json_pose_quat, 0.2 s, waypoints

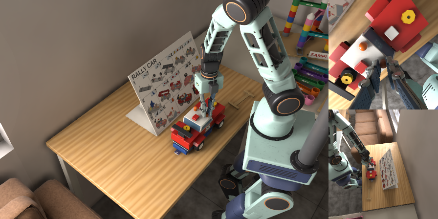R 270 -103 143, -7 9 -99, -80 -60 0, 15. Base. Camera 192 845 1138, 18 -66 -73, -96 -28 1
{"arm": {"position": [0.270, -0.103, 0.143], "rotation": [0.025, -0.892, 0.448, 0.051], "gripper": 0.015}, "base": [0.000, 0.000, 0.000]}

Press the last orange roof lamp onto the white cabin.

{"arm": {"position": [0.271, -0.103, 0.136], "gripper": 0.000}}
